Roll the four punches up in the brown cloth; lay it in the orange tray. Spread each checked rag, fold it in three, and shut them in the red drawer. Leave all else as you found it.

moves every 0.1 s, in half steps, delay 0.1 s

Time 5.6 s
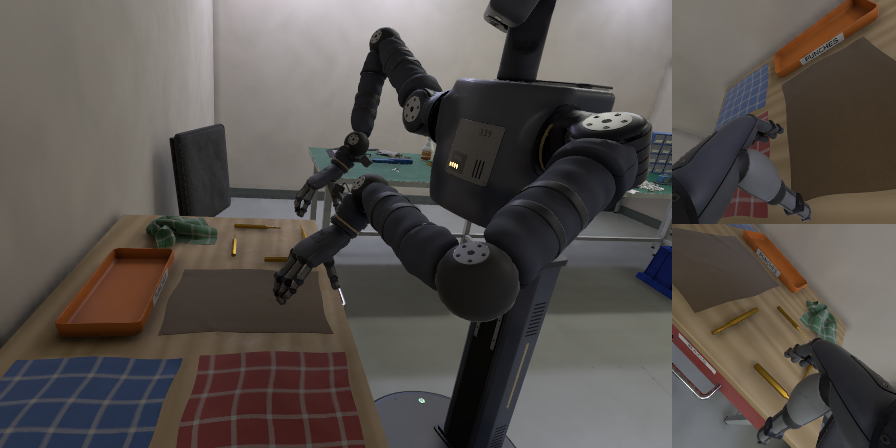C521 R496599524500600500409500459096t515488623i521606624m504606625r487607622l472604602e534482571 L495603419500600500591500541096t515512623i521394624m504394625r487393622l472396602e546557353

hold
R499500498 L501500498 B500500499
R499500496 B500500497
R496500495500498500500 L503500495500498500500 B500500494
R496500495 L502500493 B500500491
R496500493500498500500 L504500491500498500500 B500500488
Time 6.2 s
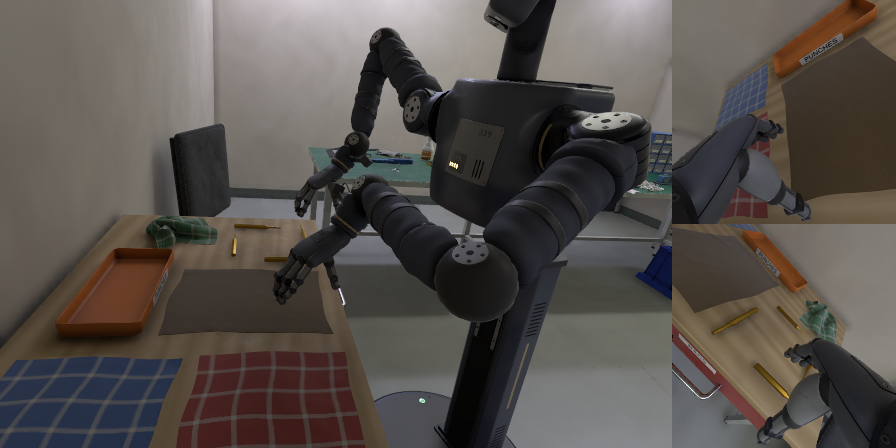C521 R496599524500600500409500459096t515488623i521606624m504606625r487607622l472604602e534482571 L495603419500600500591500541096t515512623i521394624m504394625r487393622l472396602e546557354

R493500490500496500500 L505500488500496500500 B500500485
R489500484500496500500 L506500486500496500500 B500500483
R488500481500496500500 L507500481500494500500 B500500481
R486498477500494500500 L509500476500494500500 B500500480
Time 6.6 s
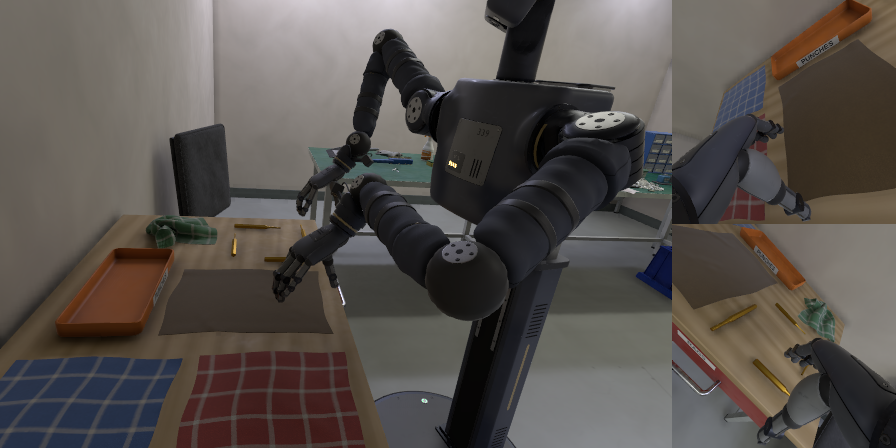C521 R497600526500600500408500461096t515488623i521606624m504606625r487607622l472604602e537483574 L494603421500600500592500539096t515512623i521394624m504394625r487393622l472396602e543557354

R485498475500492500500 L510500475500494500500 B500500479
R483500472500492500500 L511498472500492500500 B500500478
R480500471500492500500 L510500470500490500500 B500500477
R480500471500492500500 L511500470500492500500 B500500477
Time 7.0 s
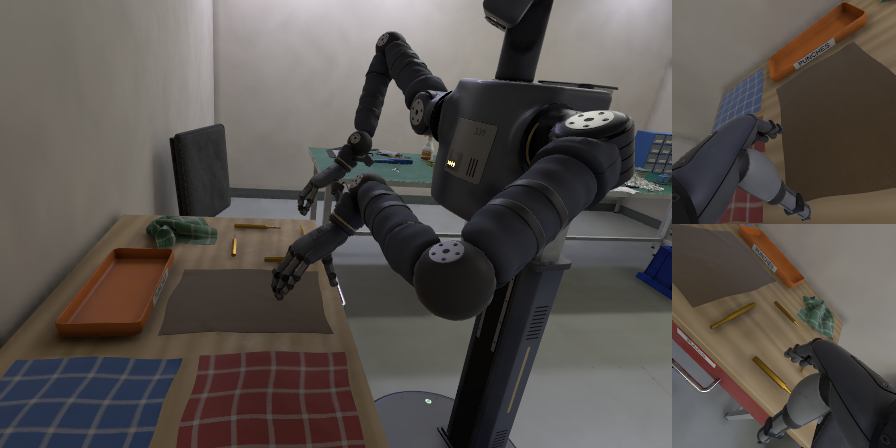C521 R498599527500600500408500462096t515488623i521606624m504606625r487607622l472604602e539484576 L494603422500600500592500538096t515512623i521394624m504394625r487393622l472396602e539558354

R480500469500492500500 L513500469500492500500e516494476 B500500478
R479500468499490503500e468508492 L512500468500492500500e514492478 B500500478
R479500470499490503500e469506490 L512500468500492500500 B500500479
R482500471500492500500e471506492 L510500471500492500500 B500500481
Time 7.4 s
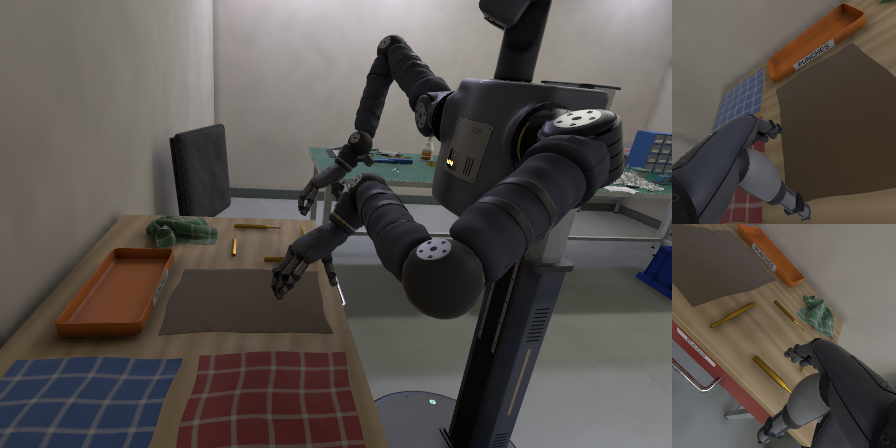C521 R498600528500600500408500462096t515488623i521606624m504606625r487607622l472604602e541486579 L493603423500600500593500538096t515512623i521394624m504394625r487393622l472396602e535557353

R481498471500492500500 L511500472499492498500 B500500484
R482498473500492500500 L510500472499492498500 B500500486
R485500476500494500500 L509500475500492500500 B500500488
R488500479500494500500 L509500479500494500500 B500500490
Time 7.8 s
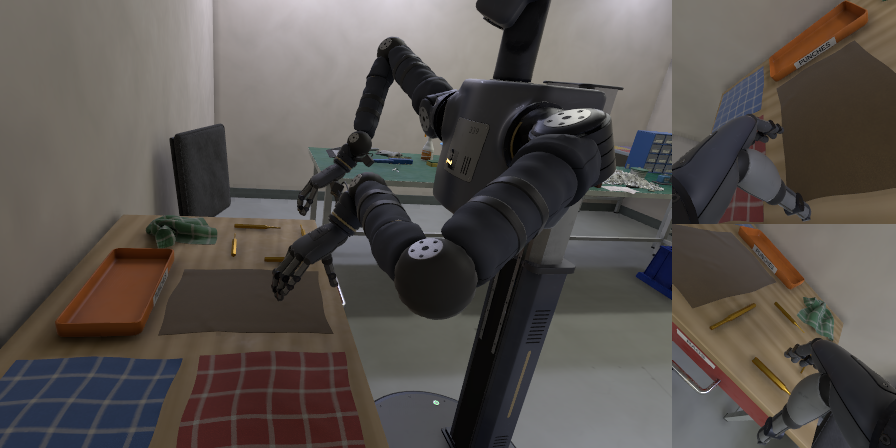C521 R498599527500600500408500461096t515488623i521606624m504606625r487607622l472604602e541487580 L494603422500600500592500539096t515512623i521394624m504394625r487393622l472396602e533557352

R490500483 L506500483500496500500 B500500493
R490500487500496500500 L504500486500496500500
R492500491 L505500488
R495500491498498501500 L504500491500498500500
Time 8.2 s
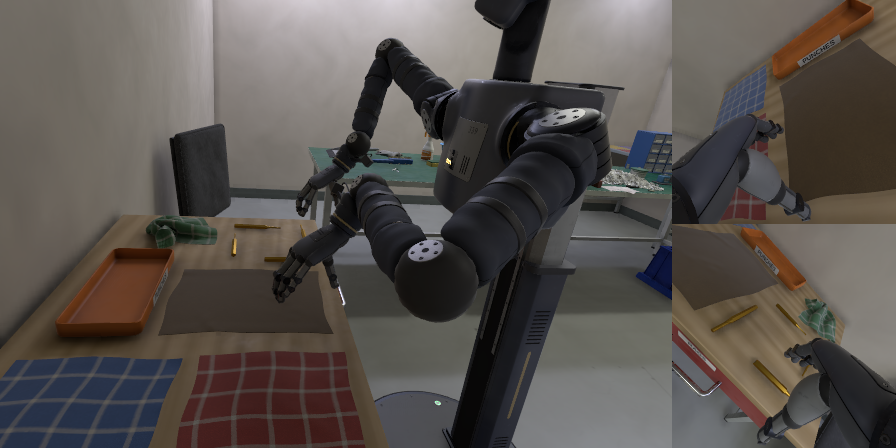C521 R497600525500600500408500460096t515488623i521606624m504606625r487607622l472604602e539488580 L494603420500600500592500540096t515512623i521394624m504394625r487393622l472396602e533557351

R496498493
L501500497
L502500499
hold
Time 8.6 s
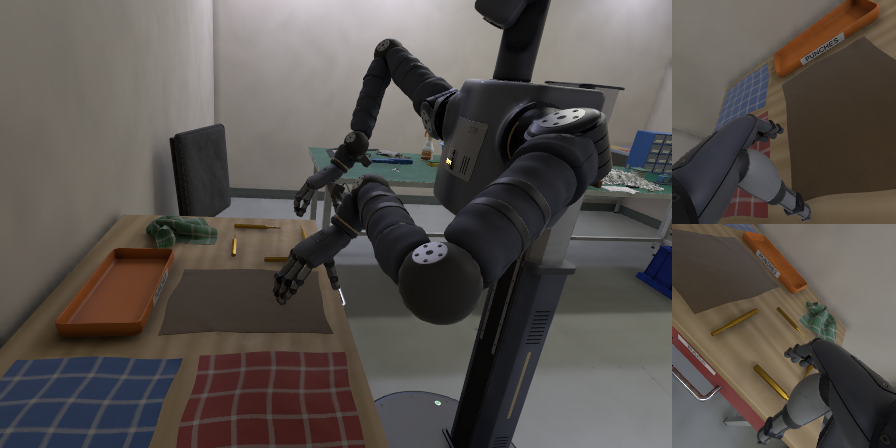C521 R496599524500600500409500459096t515488623i521606624m504606625r487607622l472604602e539488580 L495603419500600500591500541096t515512623i521394624m504394625r487393622l472396602e534557350

hold
E501500
E516495
E545487
E577478
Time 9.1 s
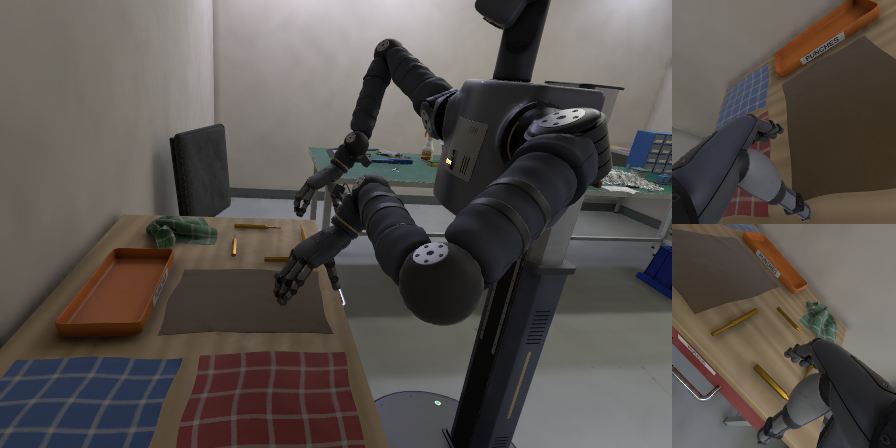C521 R496599524500600500409500459096t515488623i521606624m504606625r487607622l472604602e539489580 L495603419500600500591500541096t515512623i521394624m504394625r487393622l472396602e534557350

E598472
E600471
E581476
hold
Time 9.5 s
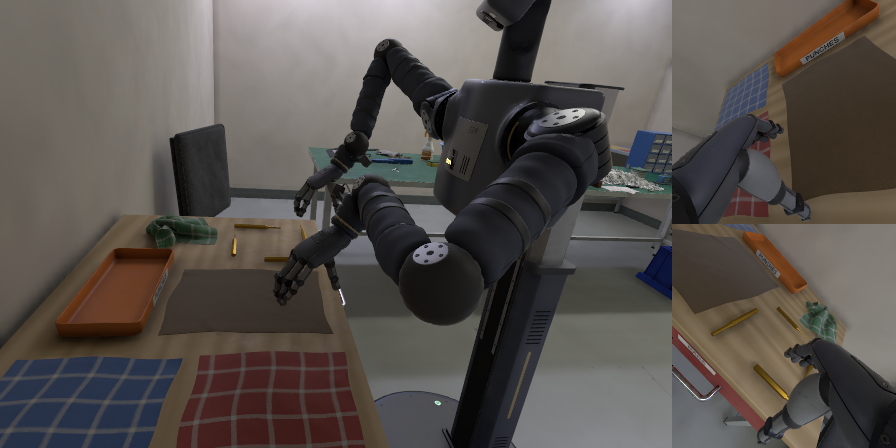C521 R496599524500600500409500459096t515488623i521606624m504606625r487607622l472604602e539489580 L495603419500600500591500541096t515512623i521394624m504394625r487393622l472396602e534557350

hold
hold
hold
hold
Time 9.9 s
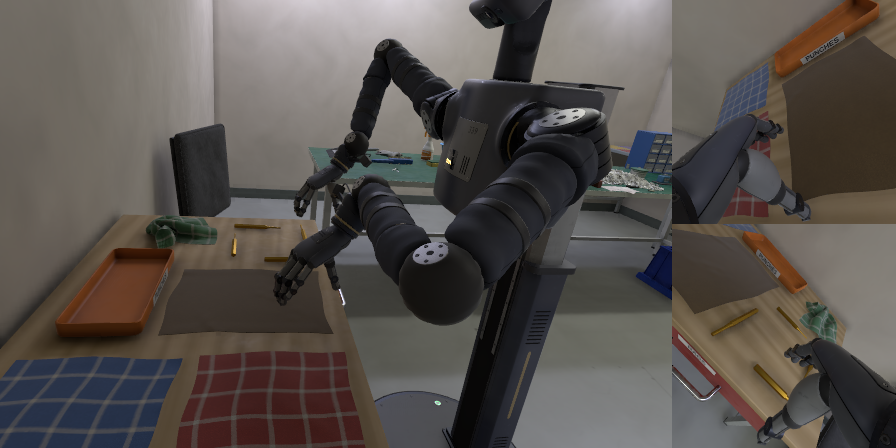C521 R496599524500600500409500459096t515488623i521606624m504606625r487607622l472604602e539489580 L495603419500600500591500541096t515512623i521394624m504394625r487393622l472396602e534557350

hold
hold
R494502500500504500500t500505501i500495501m500494500r500494500l500496502 L504496486500502500500t500495501i500505501m500506500r500506500l500504502
R488504500500508500500t500512501i500488501m500488500r500488500l500491505 L509492474500504500500t500489501i500512501m500512500r500512500l500509505
R488506500500510500500i500487501m500488500r500488500l500492504 L509490468500506500500t500489501i500513501m500512500r500512500
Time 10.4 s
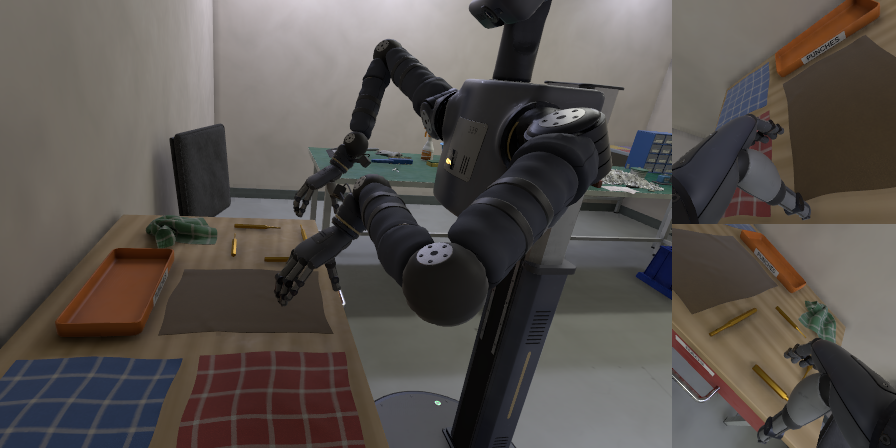C521 R495600524500600500408500461096t515491624i521602625m504603625r488603622l472602604e538489580 L496602417500600500591500540096t515509624i521398625m504397625r488397622l472398604e535556349

R488506500500510500500t500513500i500488500m500488500r500488500l501494503 L509492468500506500500t500487500i500512500m500512500r500512500l500506503
R488506500500510500500t500512500i500489500m500488500r500488500l501492503 L509492470500506500500t500488500i500511500m500512500r500512500l501509503
R488506502500510500500t500513500i500489500m500488500r500488500l501492503 L511492470500506500500t500488500i500511500m500512500r500512500l501510502
R488506500500508500500t500513500i500489500m500488500r500488500l500490502 L511494468500506500500t500495500i500502500m500501500r500506500
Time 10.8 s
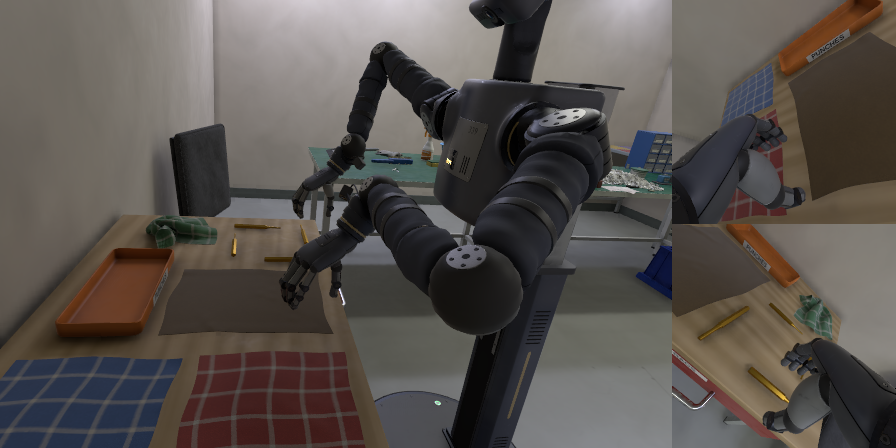C521 R492601524500600500405500468065t515507624i521586626m504587625r488587622l473592608e536491580 L497600410500600500593500536065t515493624i521414626m504413625r488413622l472409608e541553341

R490508500500508500500t500511500i500489500m500488500r500488500l500487500 L509494468500504500500t500484499i500507500m500503500r500504500l500506500
R492508500500506500500t500510500i500488500m500488500r500488500 L509496468500504500500t500499500i500501500m500501500r500502500
R492508500500506500500t500508500i500494500m500495500r500495500l500491499 L509496468500506500500t501488499i500508499m500506499
R492508500500506500500t500502500i500495500m500495500r500495500 L509496468500506500500t500504500i500500499m500503500e535476471
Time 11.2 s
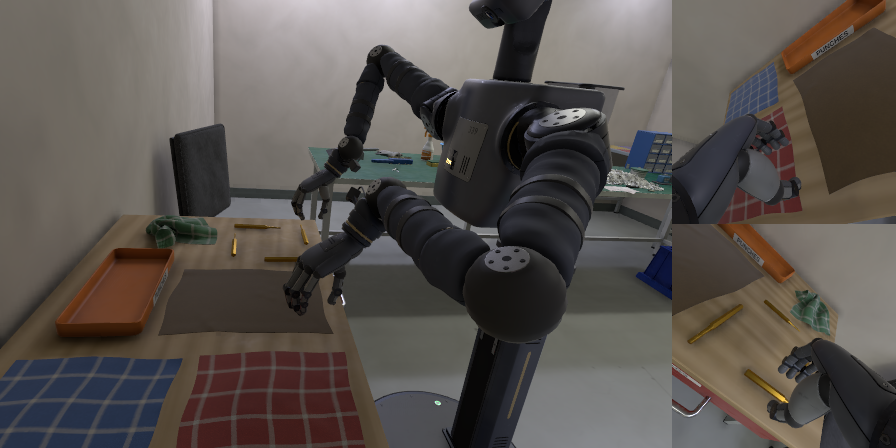C521 R490603524500600500404500473037t515520624i521572626m504572625r488572622l473578609e534493579 L500599403500600500595500533050t515484624i521420626m504417625r488418622l473417609e548550335

R494508500502504500500t500502500r500498500l500495500 L509498468500506500500i500499500e535476473
R494508500502504500500i500497500m500499500 L509500468500506500500
R494510500500504500500t501509498i500494499m500498499 L509500468500506500500
R496510500498504500500t500502500i500499500m500499500 L509498466500506500500
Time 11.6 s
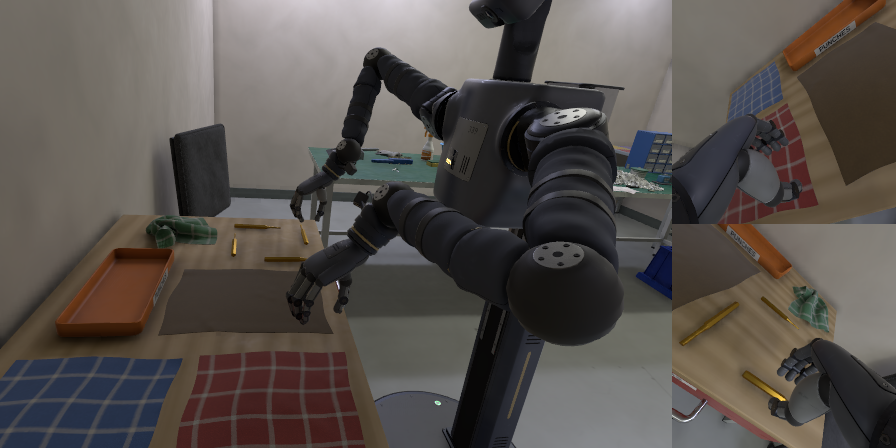C521 R488605524500600500403500476031t515523624i521568626m504570625r488570622l473572609e531495579 L501599396500600500596500528051t515486624i521419625m504419625r488419622l473417609e556545329

R496510500500504502500i500501500 L511500466500506500500
R496510500500504502500i500503500 L511500468500506500500
R496512500500504500500 L509500468500506500500
R496512500 L509500466500506500500
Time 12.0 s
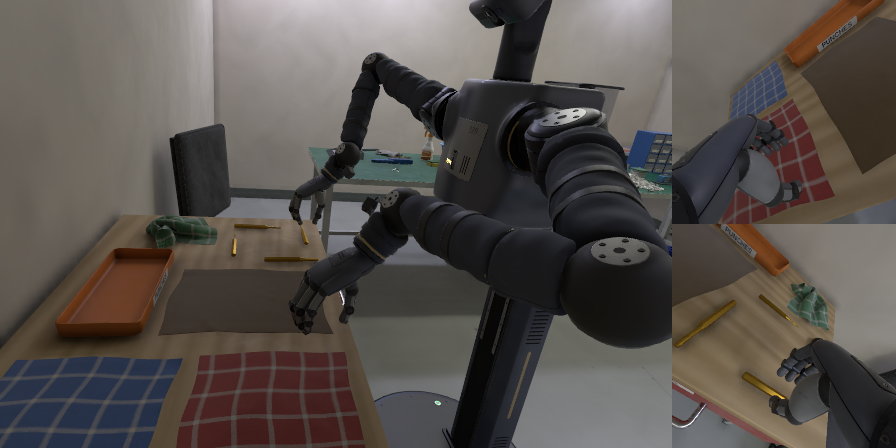C521 R488607524500600500402500479028t515525624i521568625m504569625r488570622l473572609e530499580 L504599389500600500597500523052t515486624i521419625m504419625r488419622l473417609e565541324

R496512500500502500500 L509500466500506500500
R498514500500502500500e490510498 L509500466500506500500
R498514500500502500500 L509500466500506500500
R498512500 L509500466500506500500
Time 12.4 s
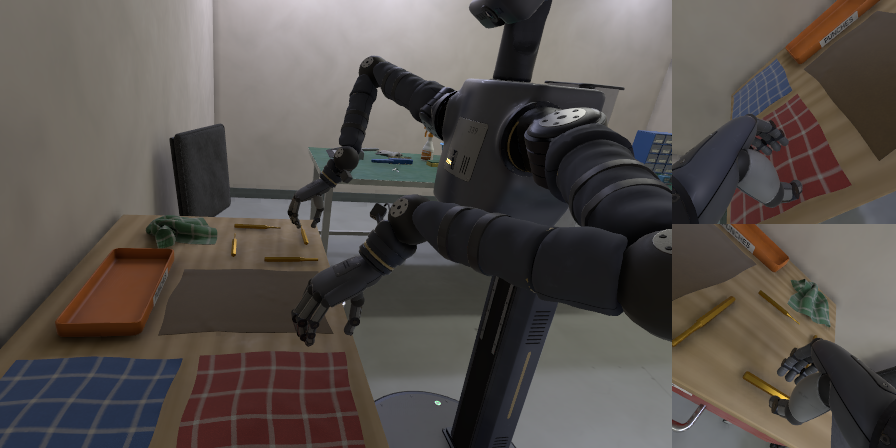C521 R487610524500600500402500481029t515525624i521569625m504569625r488570622l473572609e528501579 L505599382500600500598500519052t515486624i521419625m504419625r488419622l473417609e575537321

R498512500 L509500468500504500500
R500508500 L506500480500502500500
hold
hold
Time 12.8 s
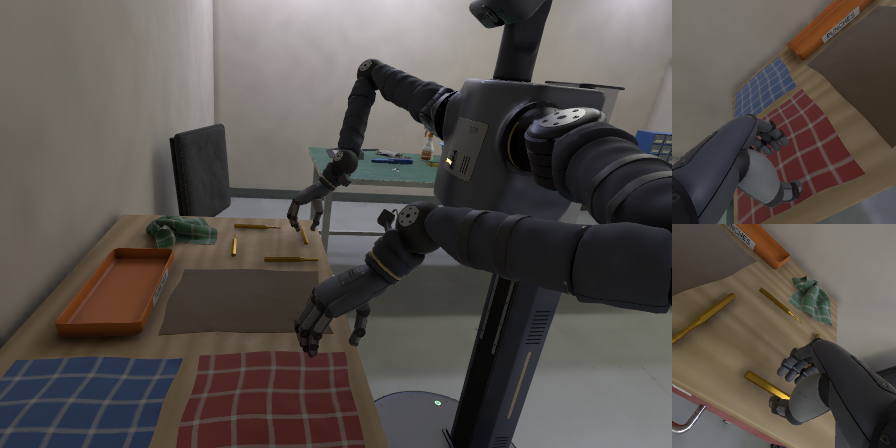C521 R487612524500600500402500481029t515525624i521569625m504569625r488570622l473572609e527504579 L507599376500600500599500516052t515486624i521419625m504419625r488419622l473417609e582533319

hold
R500510500
R500518500
R500518500500498500500
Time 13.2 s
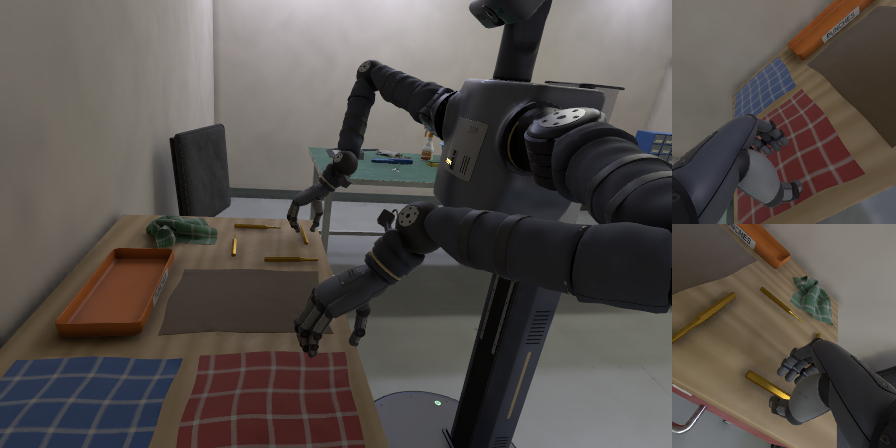C521 R487614524500600500402500481029t515525624i521569625m504569625r488570622l473572609e527504579 L507599376500600500599500516052t515486624i521419625m504419625r488419622l473417609e582533319

R498516500
R500514500
R500510500
R500508500
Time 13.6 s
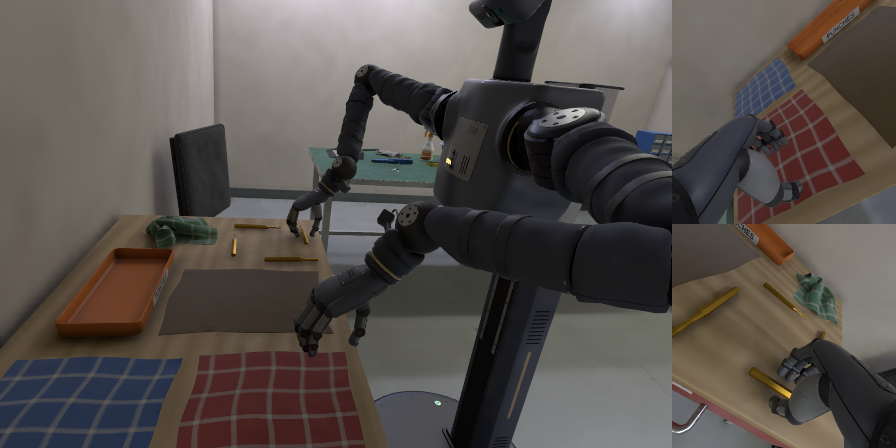C521 R486617524500600500402500480029t515525624i521569625m504569625r488570622l473572609e526508579 L507599376500600500599500516052t515486624i521419625m504419625r488419622l473417609e582533319

R500508500
hold
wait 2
Rt500504500i500497500m500496500r500495500l500496500
Rt500505500i500496500m500495500l500495500
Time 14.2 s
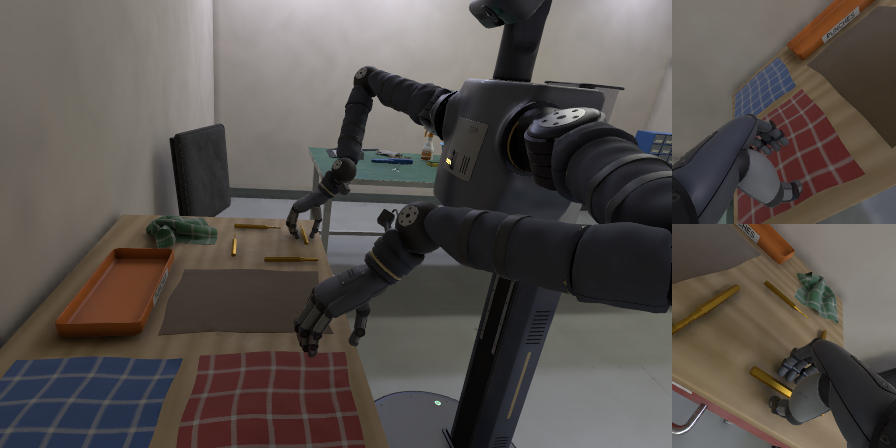C521 R486618524500600500402500481029t515525624i521569625m504569625r488570622l473572609e525509579 L507599376500600500599500516052t515486624i521419625m504419625r488419622l473417609e582533319

Rt500505500i500496500m500495500r500495500l500495500
Rt500505500i500496500m500495500r500495500l500495500
Rt500504500i500496500m500495500r500495500l500495500
Rt500504500i500496500m500495500r500495500l500496500
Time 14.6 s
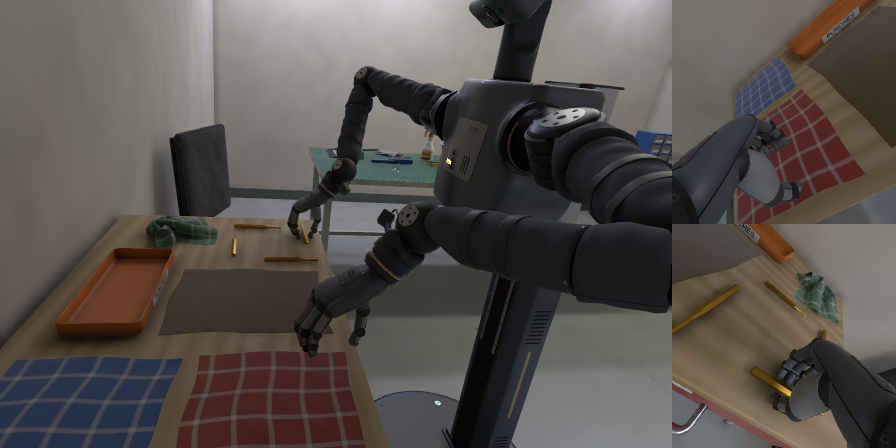C521 R486618524500600500402500481019t515530624i521564625m504563625r488564622l472566609e525509579 L507599376500600500599500516052t515486624i521419625m504419625r488419622l473417609e582533319

Rt500505500i500496500m500495500r500494500l500496500
Rt500505500i500495500m500494500r500495500l500496500
Rt500500499i500495500m500500499r500494500l500496500
Rt500502499i500499500m500498499l500495500
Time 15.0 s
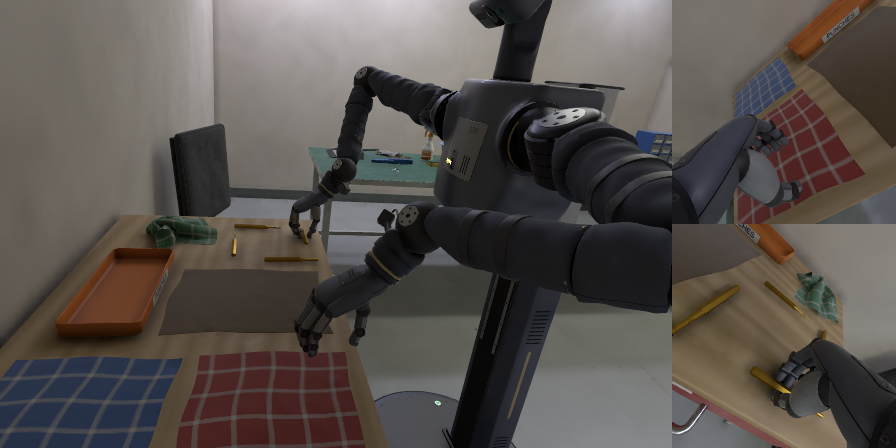C521 R486618524500600500402500480011t515533625i521559625m504558626r488557622l472561609e525509579 L507599376500600500599500516052t515486624i521419625m504419625r488419622l473417609e582533319

Rt500510497i500498499m500497498l500495500
Rt501517495i500495498m500495499r500498499
Rt501521493i499492497m500495498r500497499
R500502500m500494498
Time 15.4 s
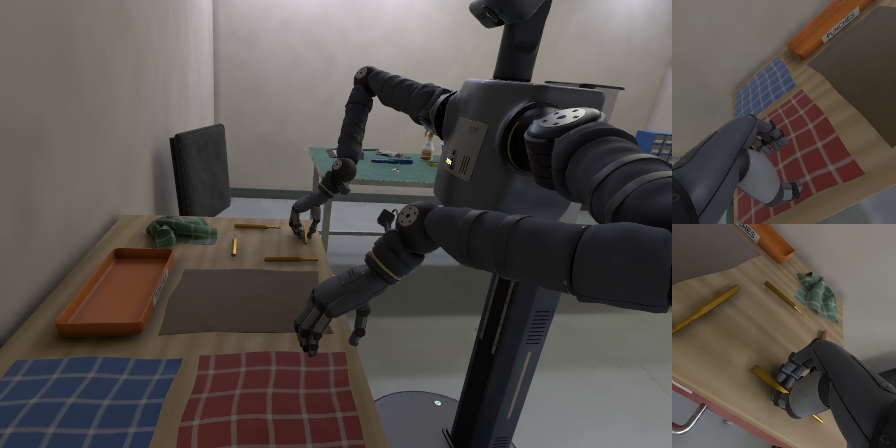C521 R486618524500600500402500480009t516534625i521559625m504557625r487554622l472555609e525509579 L507599376500600500599500516052t515486624i521419625m504419625r488419622l473417609e582533319

Rt501518494i499491497
hold
hold
R500496500
R500488500
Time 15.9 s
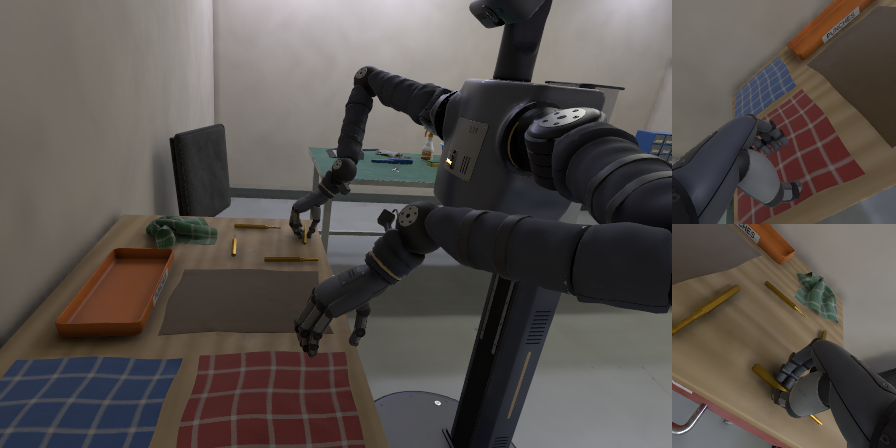C521 R486618524500600500402500480008t516535624i520559625m503557626r487553622l472554609e525509579 L507599376500600500599500516052t515486624i521419625m504419625r488419622l473417609e582533319

R500482500
R500478498t499517494i500490496m501494497
R500474488e494476490
R499468472
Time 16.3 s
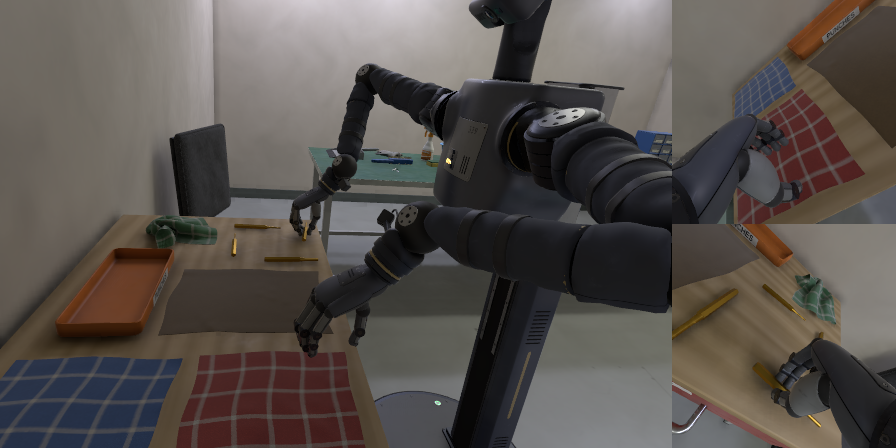C521 R486615524500600500402500481008t516535624i520559626m503557626r487553622l472554609e527507580 L507599376500600500599500516052t515486624i521419625m504419625r488419622l473417609e582533319

R497466450500498500500
R498470432
R500480426500498500500e441488445
R500492422500498500500e434496434
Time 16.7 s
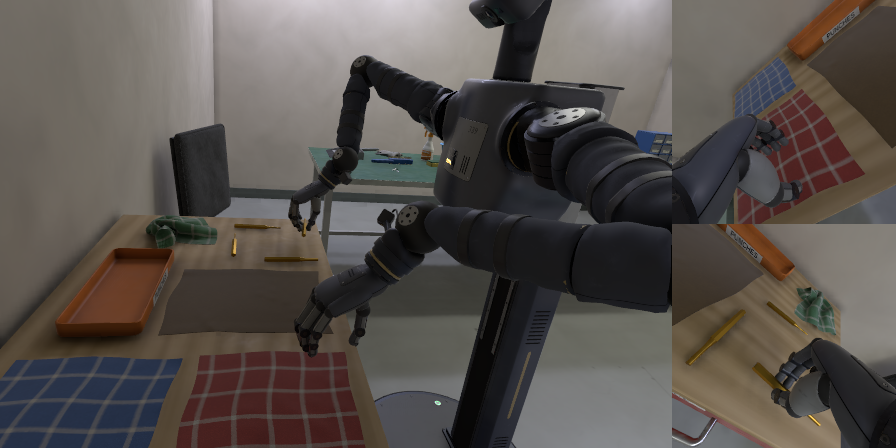C521 R486608514500600500402500480008t516535624i521559625m504557626r487553622l472554609e520501573 L507599376500600500599500516052t515486624i521419625m504419625r488419622l473417609e582533319

R502498416500496500500e432504426
R502500408e428502410
R502498404500496500500e429484382
R502496428e452482401
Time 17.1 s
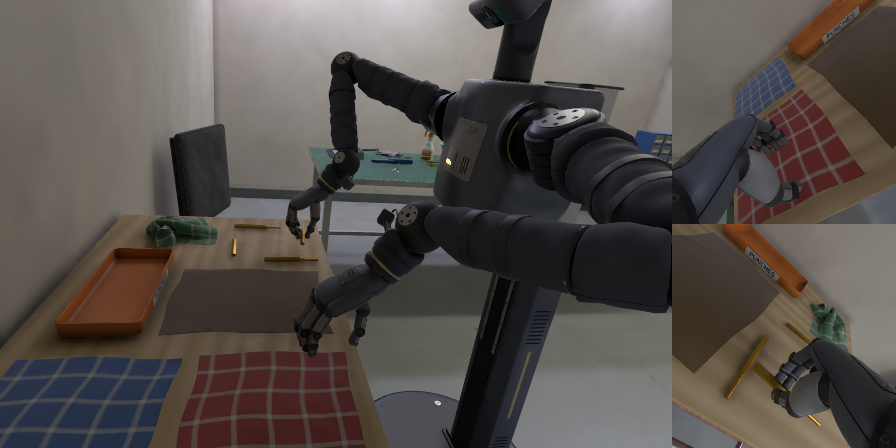C521 R486607495500600500403500478008t516535624i521559625m504557626r487553622l472554609e505501557 L507599376500600500599500516052t515486624i521419625m504419625r488419622l473417609e582533319

R501496468e481488454
R502498494498500500500
hold
Rt498517494
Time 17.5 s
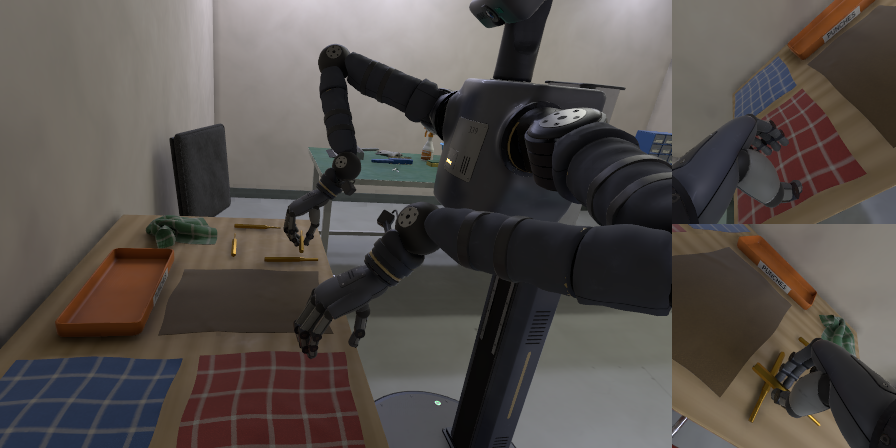C521 R486607485500600500403500476008t516535624i521559625m504557626r487553622l472554609e498498543 L507599376500600500599500516052t515486624i521419625m504419625r488419622l473417609e582533319

hold
R498498502
R494496508500502500500
R488492518
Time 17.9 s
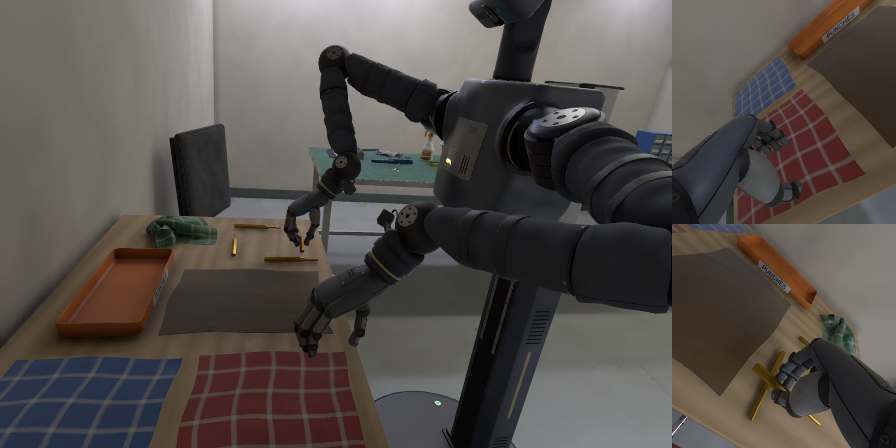C521 R487607486500600500403500476008t516535624i521559625m504557626r487553622l472554609e499498544 L507599376500600500599500516052t515486624i521419625m504419625r488419622l473417609e582533319

R481488530500504500500
R477482537500506500500
R475478545500506500500
R471474553500508500500e543478551
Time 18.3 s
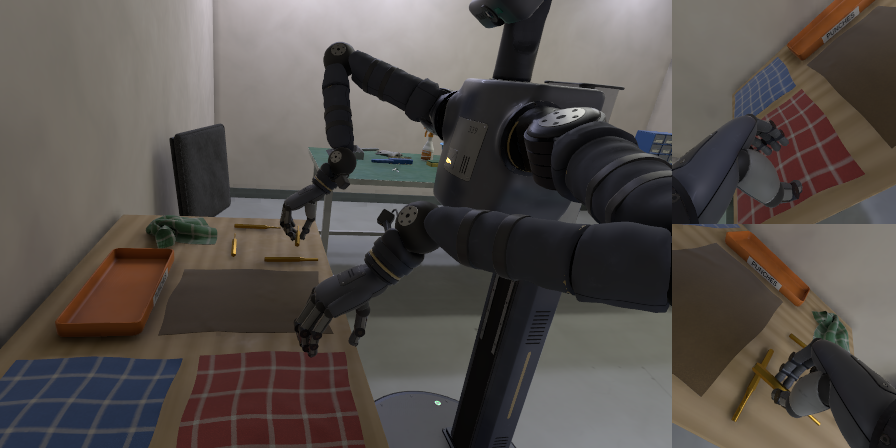C521 R483605492500600500402500479008t516535624i521559625m504557626r487553622l472554609e502495550 L507599376500600500599500516052t515486624i521419625m504419625r488419622l473417609e582533319

R468472561502510500500t498516494m500493496e547480553
R470470567502510500500e553478553
R472466571500512500500e559478553
R476466573500514500500e561480552
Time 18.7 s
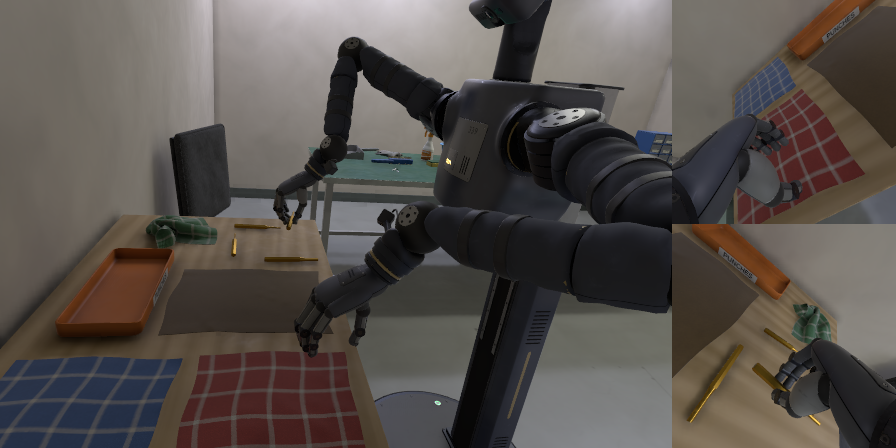C521 R477599503500600500401500485008t515535624i521559625m504556625r487553622l472554609e513491561 L507599376500600500599500516052t515486624i521419625m504419625r488419622l473417609e582533319

R482466576500514500500e563484548
R486468578500514500500e565488546
R490470578502514500500e565494544
R496474576502514500500e565500542
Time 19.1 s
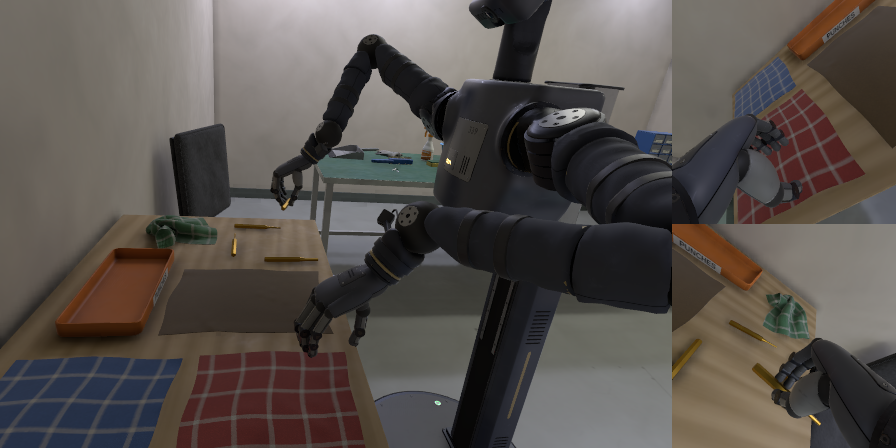C521 R472592519500600500400500495008t515535624i521558625m503556625r487553622l472554609e527487572 L507599376500600500599500516052t515486624i521419625m504419625r488419622l473417609e582533319

R502478572500516500500e565506540
R506482568500514500500e565512538
R513488560502512500500e561524536
R515496550502512500500e555532533
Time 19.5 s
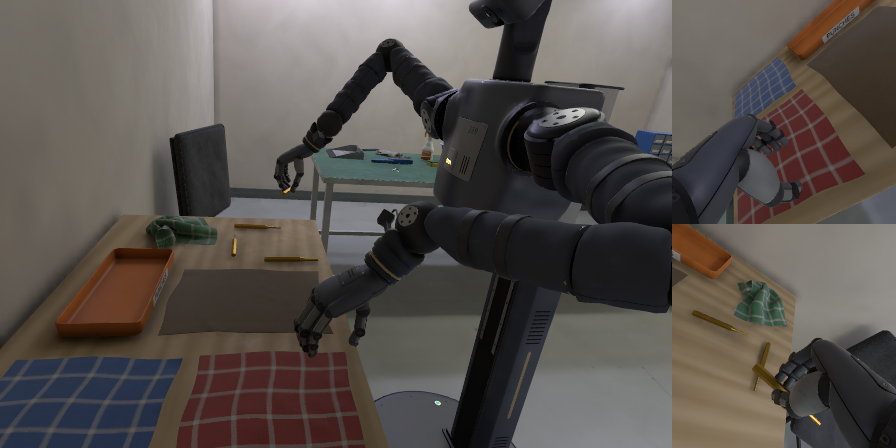C521 R472587536500600499400500506008t515535624i521558625m503556625r487553622l472554609e541489581 L507599376500600500599500516052t515486624i521419625m504419625r488419622l473417609e582533319

R519504538502510500500e547536529
R525518525500506500500e537536525
R532540493500498500500e515550520
R525544463502490500500e503578522
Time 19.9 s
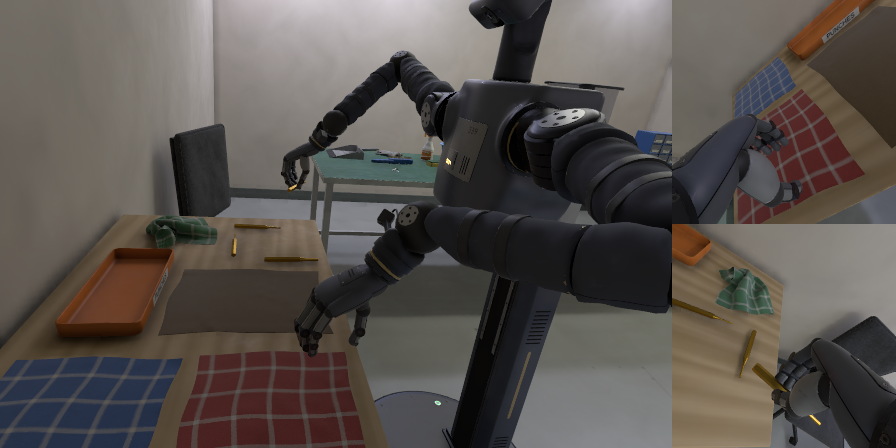C521 R476588546500600500401500514008t515535624i521558625m503556625r487553622l472554609e552496588 L507599376500600500599500516052t515486624i521419625m504419625r488419622l473417609e582533319

R511532448502486500500e507602524
R501518444500484500500e506606516
R501514442500482500500
R500510438500482500500
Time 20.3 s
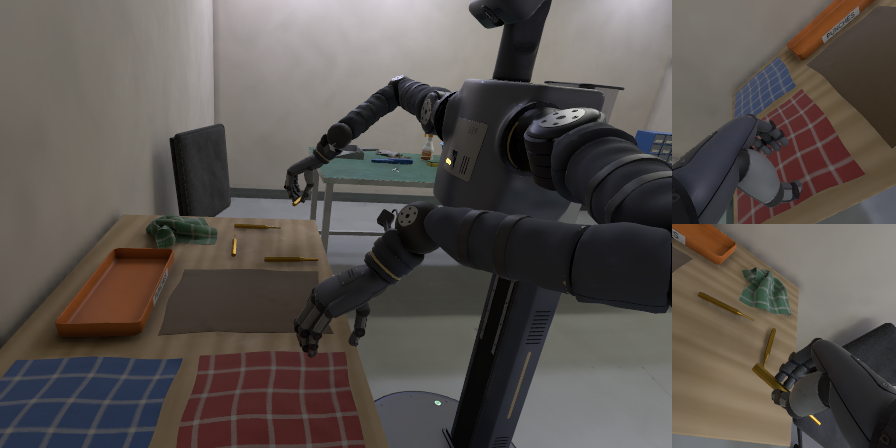C521 R479595536500600500400500505008t515535624i521558625m503556625r487553622l472554609e553516592 L507599376500600500599500516052t515486624i521419625m504419625r488419622l473417609e582533319

R498508436500480500500e484586492
R498504434500478500500e476572485
R496500434500478500500e470562481
R499498440500480500500e471550479
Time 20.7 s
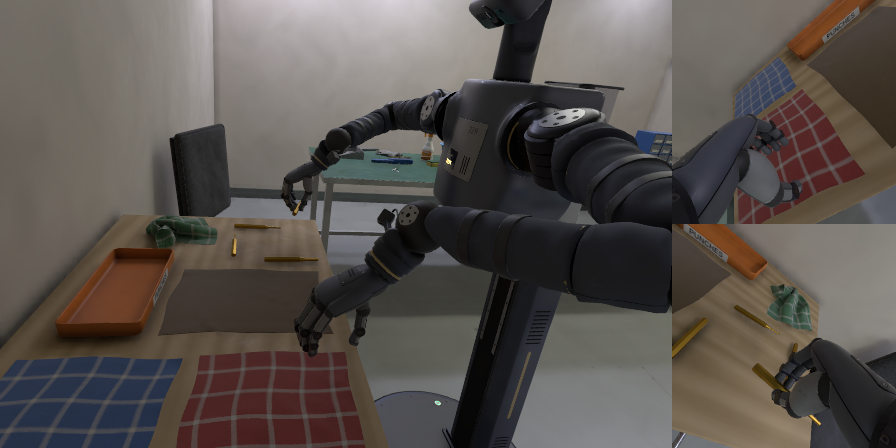C521 R479597522500600500401500490008t515535624i521558625m503556625r487553622l472554609e550535591 L507599376500600500599500516052t515486624i521419625m504419625r488419622l473417609e582533319

R499496448500482500500e472538481
R499496454498484500500e476532483
R499494462498488500500e478524483
R499494472500490500500e484516490
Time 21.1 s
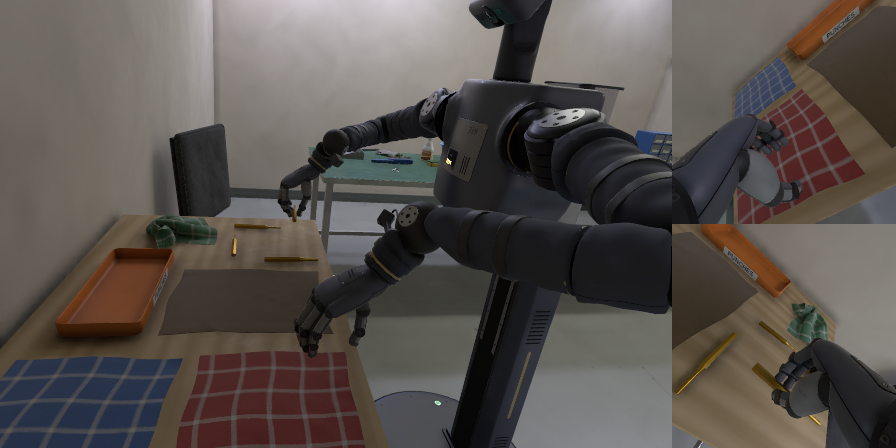C521 R479597510500600500403500476008t515535624i521558625m503556625r487553622l472554609e544545586 L507599376500600500599500516052t515486624i521419625m504419625r488419622l473417609e582533319

R500496482500494500500e488510492
hold
R500500498500498500500t497517494i500491497m501494497
R500500500
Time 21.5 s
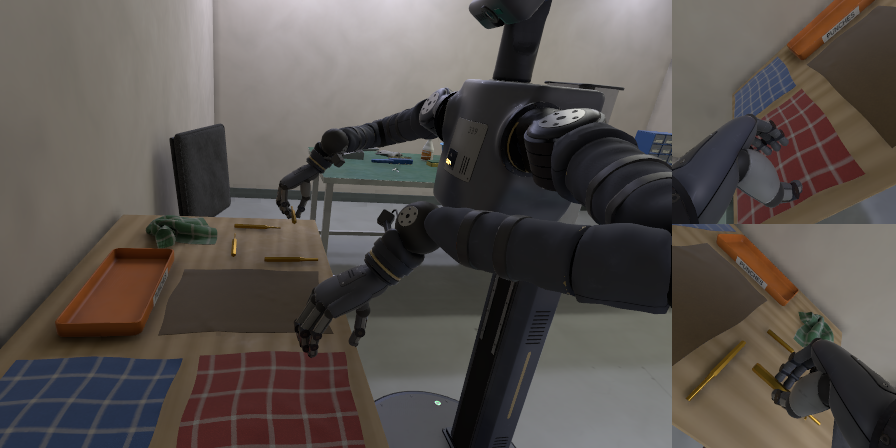C521 R479596506500600500404500471008t515535624i521558625m503556625r487553622l472554609e541548585 L507599376500600500599500516052t515486624i521419625m504419625r488419622l473417609e582533319

hold
hold
R507502454
R514504408
